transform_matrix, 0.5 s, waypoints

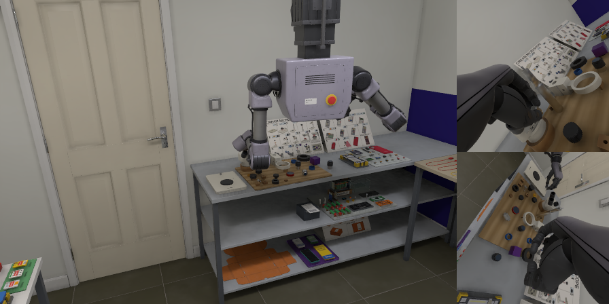R 457 -358 1136, 34 -25 -91, 10 97 -23, 4, tips 15 33 109, 22 60 110, 5 44 74, -11 40 66, -27 37 59. L 500 172 946, 44 -23 -87, -73 48 -49, 5, tips 15 -36 124, 21 -56 125, 5 -56 125, -12 -43 55, -28 -40 51. Base. Camera -1422 520 1639, 94 -9 -33, -11 -99 -5
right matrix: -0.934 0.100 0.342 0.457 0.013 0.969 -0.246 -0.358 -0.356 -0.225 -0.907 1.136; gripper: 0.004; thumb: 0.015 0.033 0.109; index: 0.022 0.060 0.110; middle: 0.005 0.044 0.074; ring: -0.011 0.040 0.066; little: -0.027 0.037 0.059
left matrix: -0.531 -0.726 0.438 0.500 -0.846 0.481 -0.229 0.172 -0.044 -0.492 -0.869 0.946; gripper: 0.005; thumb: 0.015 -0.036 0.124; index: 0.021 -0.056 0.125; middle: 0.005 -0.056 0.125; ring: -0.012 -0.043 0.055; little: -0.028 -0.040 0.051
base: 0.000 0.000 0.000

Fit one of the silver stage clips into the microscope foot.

right matrix: -0.935 0.100 0.342 0.457 0.013 0.969 -0.248 -0.358 -0.356 -0.227 -0.907 1.136; gripper: 0.005; thumb: 0.015 0.032 0.108; index: 0.022 0.061 0.110; ring: -0.011 0.041 0.066
left matrix: 0.046 -0.983 0.178 0.488 -0.998 -0.052 -0.029 0.261 0.038 -0.177 -0.984 0.897; gripper: 0.000; thumb: 0.015 -0.047 0.121; index: 0.021 -0.050 0.123; middle: 0.005 -0.050 0.123; ring: -0.012 -0.042 0.056; little: -0.027 -0.040 0.051
